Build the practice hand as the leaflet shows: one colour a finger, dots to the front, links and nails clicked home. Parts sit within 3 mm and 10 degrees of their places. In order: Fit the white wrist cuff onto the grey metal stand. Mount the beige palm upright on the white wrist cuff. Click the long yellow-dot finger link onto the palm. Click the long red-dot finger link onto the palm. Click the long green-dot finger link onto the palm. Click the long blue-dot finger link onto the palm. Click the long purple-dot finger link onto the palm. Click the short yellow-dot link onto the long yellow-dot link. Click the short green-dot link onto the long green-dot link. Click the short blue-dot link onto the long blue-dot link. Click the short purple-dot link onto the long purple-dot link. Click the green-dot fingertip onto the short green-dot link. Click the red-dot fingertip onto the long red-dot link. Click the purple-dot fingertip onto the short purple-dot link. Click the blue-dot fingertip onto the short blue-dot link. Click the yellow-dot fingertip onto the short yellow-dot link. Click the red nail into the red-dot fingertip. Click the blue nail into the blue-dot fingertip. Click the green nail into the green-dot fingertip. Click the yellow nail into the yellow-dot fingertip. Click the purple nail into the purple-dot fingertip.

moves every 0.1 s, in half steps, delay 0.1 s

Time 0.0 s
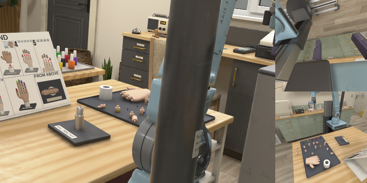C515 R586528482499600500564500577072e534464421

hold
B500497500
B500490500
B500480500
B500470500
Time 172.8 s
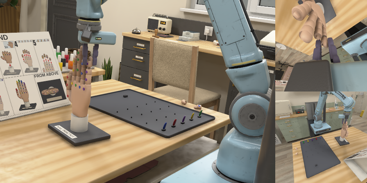C515 R464554518499600500596501529016e536472493

R499506501500508500500
R499506501500516500500
R499506501500512500500
R500508500
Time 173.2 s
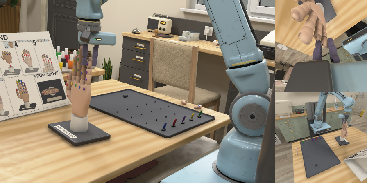C515 R464554518499600499597501524016e536472493

R500512500500498500500
R500516500500494500500
R500520500500494500500
R500520500
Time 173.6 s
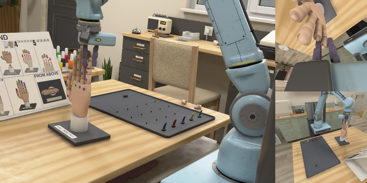C515 R464555518499600500597501524016e536472493

R500516500
hold
hold
R500506500
R500502500499500499510
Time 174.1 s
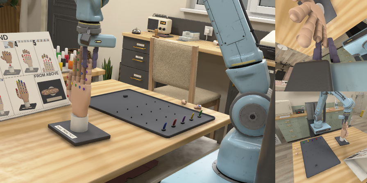C515 R464556518499600500597501526016e536473494

R500500500500500500507
hold
R501498501500500500500
hold
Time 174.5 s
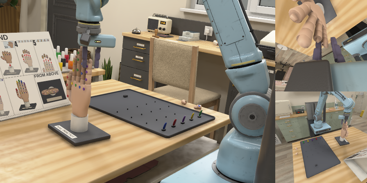C515 R464556518499600500597501526024e536473494

R497500500
R494500500
hold
R499500499
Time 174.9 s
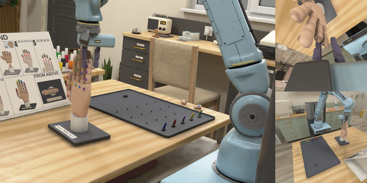C515 R463556518500600499597501526024e535473494

hold
hold
R500486500
R500468500
R501446501
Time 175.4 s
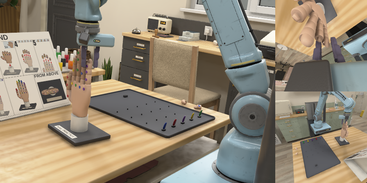C515 R463555518500600500597500526024e535473494

R510440508500498497500
R539472537499490493500
R571514566498484489500
R588540582498476483500
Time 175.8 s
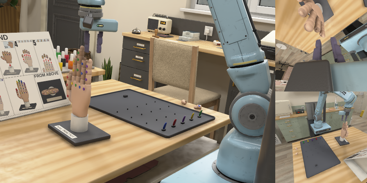C515 R467545521502600500596498529024e539471493

R588546579497470479500
R588550579495466477500
R591552582493466477506
R591550579493468477500e501514548
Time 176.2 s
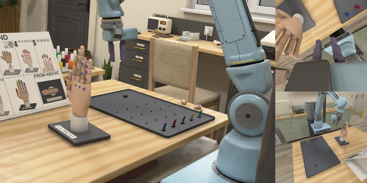C515 R486554539516599499586487548024e542471500

R587550578493468477500
R588550579490468477500
R588552579490468477500
R587552581487470477500
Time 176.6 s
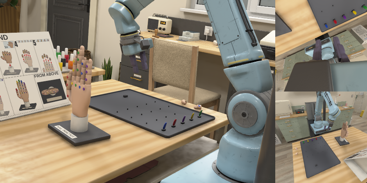C515 R505565556533595498569478569030e541475511

R587550578485470478500
R587552581485470478500
R588550579484470477500
R587550581483472478500
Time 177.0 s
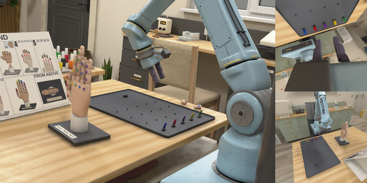C515 R524577573548588497547476585030e539482523

R587550581483472478500
R585550579480472478500
R585550579480474478500
R588552582480476478500
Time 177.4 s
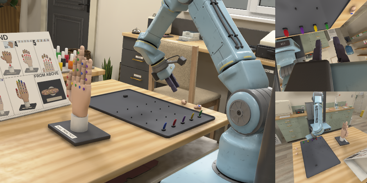C515 R543587590563578497525484596030e538493538

R585550579478476479500
R577546573481480482500
R566540564486486488500
R551532551493492493500
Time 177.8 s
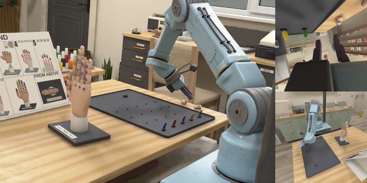C515 R561598607574567497507498600030e539508552

R538524539497496497500e518532529
R523514525e517518519
R513508515
R503504506
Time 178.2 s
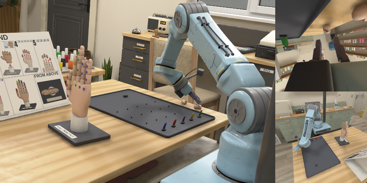C515 R570604616576564496503502600030e543515559

hold
hold
R500512500
R500526503500498500500
